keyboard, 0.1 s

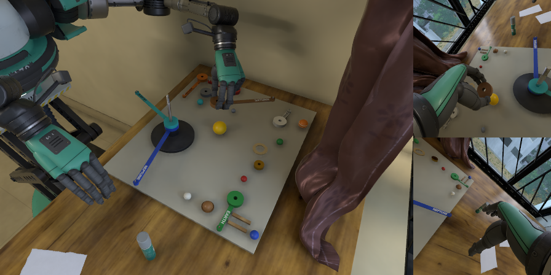R -248 470 317, 0 100 0, 86 0 -50, 96, tips 15 -12 123, 21 106 124, 4 106 125, -13 107 122, -28 104 102. L 32 490 596, -16 99 -5, -32 -1 95, 36, tips 15 -21 124, 24 -71 125, 6 -73 125, -10 -42 56, -22 -42 51. Base. Camera 641, 0 74 68, 100 0 0

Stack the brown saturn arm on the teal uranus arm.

L> a12 r6 s3 e4 x15
